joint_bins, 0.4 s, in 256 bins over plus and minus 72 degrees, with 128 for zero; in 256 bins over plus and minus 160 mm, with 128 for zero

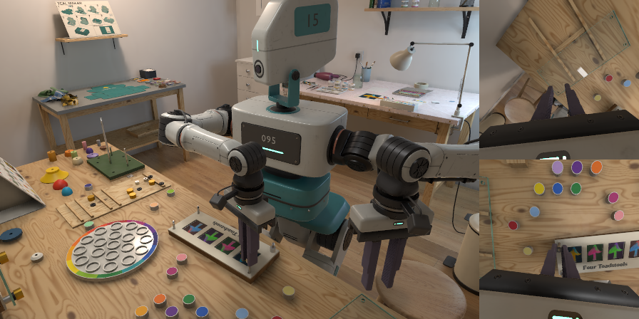R joints 104 -9 -91 71 -76 92 98, 415 117 70, 0 0 -100, -30 -95 0, 14. L joints 143 74 -124 108 -71 102 77, 377 394 127, 0 -1 -100, 70 -72 0, 30. Torso joints 196. Base. Camera 907 479 617, -71 -55 -43, -60 80 -3

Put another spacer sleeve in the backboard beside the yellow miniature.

127 128 127 129 127 127 128 15 128 128 128 128 128 128 128 60 128 128 128 128
